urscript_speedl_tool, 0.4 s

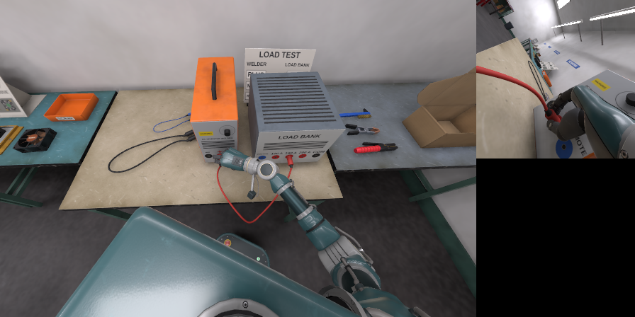R -73 604 342, -46 72 52, -83 -56 4, 14, tips 17 33 124, 24 62 126, 10 63 124, -10 43 56, -22 42 51. Base. Head 24 60. Camera 671, 0 86 50, 100 0 0

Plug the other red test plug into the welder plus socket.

speedl(in_tool([0.037, 0.010, -0.010, 0.00, 0.00, 0.00]), a=5)
rq_move(254)
set_thumb([0.000, 0.000, 0.000])
set_index([0.000, 0.000, 0.000])
set_middle([0.000, 0.000, 0.000])
set_ring([0.000, 0.000, 0.000])
set_little([0.000, 0.000, 0.000])
set_base([0.002, 0.000, -0.003])
set_head([0.00, 0.00])
